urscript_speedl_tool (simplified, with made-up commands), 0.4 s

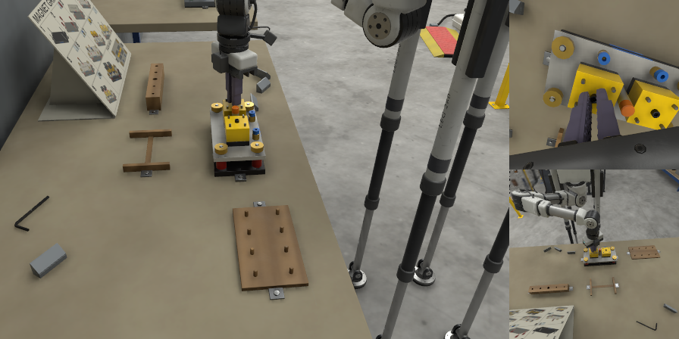R -38 499 974, 0 100 0, 60 0 -80, 8. Base. Camera 608, 1 58 81, 100 -2 0

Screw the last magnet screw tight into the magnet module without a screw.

speedl(in_tool([0.001, 0.000, 0.001, -0.01, 0.00, 1.92]), a=5)
rq_move(254)
set_base([0.000, 0.000, 0.000])
